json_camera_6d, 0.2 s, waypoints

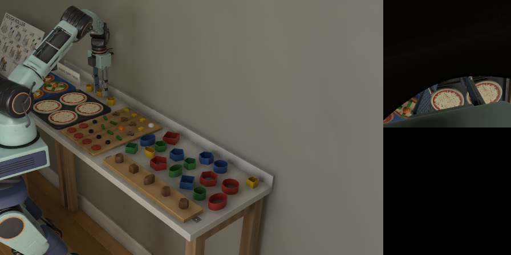R -411 -170 2221, -6 87 49, 71 38 -60, 47. Base. Camera 968, 5 -88 -48
{"arm": {"position": [-0.411, -0.170, 2.221], "rotation": [0.706, -0.311, 0.636, 0.706, 0.380, -0.598], "gripper": 0.047}, "base": [0.000, 0.000, 0.000]}

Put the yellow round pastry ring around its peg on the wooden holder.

{"arm": {"position": [-0.411, -0.170, 2.221], "rotation": [0.706, -0.306, 0.639, 0.706, 0.374, -0.601], "gripper": 0.031}, "base": [0.000, 0.000, 0.000]}
